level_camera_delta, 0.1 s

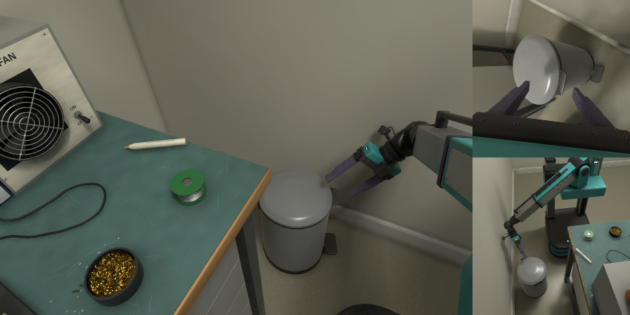R 253 779 619, -65 76 3, 75 65 -9, 100. Camera 1192, -8 70 71, 99 11 0

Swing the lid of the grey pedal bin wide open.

R499503500500500500500
